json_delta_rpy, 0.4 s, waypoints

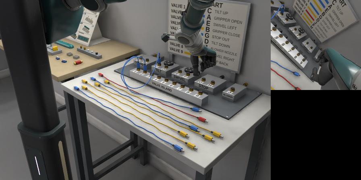R 322 -440 156, 0 -14 -99, 98 -19 3, 10, tips 17 29 106, 17 65 108, 6 43 74, -10 41 66, -21 39 60. Base. Camera -656 -643 600, 79 39 -46, 43 -90 -2

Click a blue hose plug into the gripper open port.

{"arm": {"position": {"x": -33.1, "y": -47.9, "z": -39.4}, "rotation": {"roll": -26.1, "pitch": 5.7, "yaw": -5.0}, "grip": 0.11, "thumb": {"thumb_x": 0.0, "thumb_y": -0.2, "thumb_z": 0.1}, "index": {"index_x": -0.3, "index_y": 0.1, "index_z": 0.0}, "middle": {"middle_x": -0.8, "middle_y": 0.3, "middle_z": 0.1}, "ring": {"ring_x": 0.1, "ring_y": -0.6, "ring_z": 0.7}, "little": {"little_x": -0.1, "little_y": -0.2, "little_z": -0.2}}, "base": {"forward": 0.0, "left": -0.1, "turn_left": 0.0}}
